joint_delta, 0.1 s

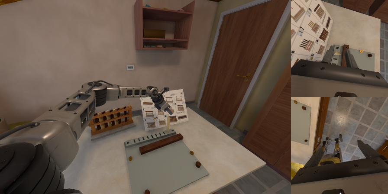R joints 123 58 -87 119 -59 107 -113, 320 -220 411, 0 0 -100, 0 -100 0, 110. L joints 92 49 -104 70 -74 40 -17, 645 285 218, 55 -33 -77, -53 -85 -1, 37. Torso joints 477. Base. Head 39 25. Camera 112 58 583, 70 57 -42, 63 -78 0

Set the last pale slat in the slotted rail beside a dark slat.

R500499500500500500500500 L489498504493506496485500 B500500500
